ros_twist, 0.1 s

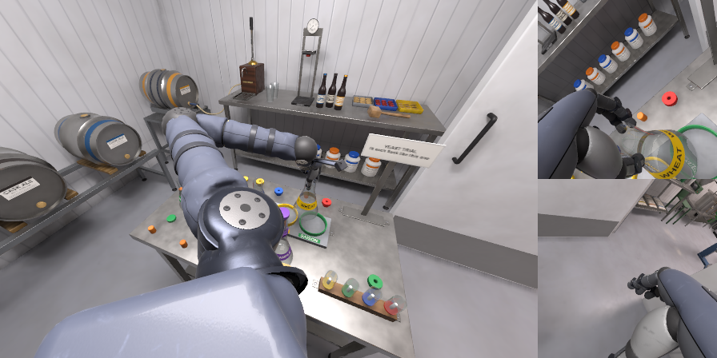R 516 -81 445, 0 0 -100, 100 0 0, 96, tips 15 -12 123, 21 106 124, 4 106 125, -13 107 122, -28 104 102. L 357 518 244, 0 0 -100, -71 -71 0, 34, tips 15 -23 124, 24 -71 125, 6 -72 125, -10 -43 56, -22 -42 51. Head 75 41. Camera 73 82 696, 20 73 -66, 96 -27 0

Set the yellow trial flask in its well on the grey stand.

right_twist: {linear: {x: 0.000, y: 0.000, z: 0.000}, angular: {x: 0.00, y: 0.00, z: 0.00}}
right_gripper: {position: 0.096}
right_thumb: {thumb_x: 0.000, thumb_y: 0.000, thumb_z: 0.000}
right_index: {index_x: 0.000, index_y: 0.000, index_z: 0.000}
right_middle: {middle_x: 0.000, middle_y: 0.000, middle_z: 0.000}
right_ring: {ring_x: 0.000, ring_y: 0.000, ring_z: 0.000}
right_little: {little_x: 0.000, little_y: 0.000, little_z: 0.000}
left_twist: {linear: {x: -0.167, y: 0.103, z: -0.060}, angular: {x: -0.01, y: -0.04, z: 0.08}}
left_gripper: {position: 0.019}
left_thumb: {thumb_x: 0.000, thumb_y: 0.000, thumb_z: 0.000}
left_index: {index_x: 0.000, index_y: 0.000, index_z: 0.000}
left_middle: {middle_x: 0.000, middle_y: 0.000, middle_z: 0.000}
left_ring: {ring_x: 0.000, ring_y: 0.000, ring_z: 0.000}
left_little: {little_x: 0.000, little_y: 0.000, little_z: 0.000}
head: {pan: 0.00, tilt: 0.00}
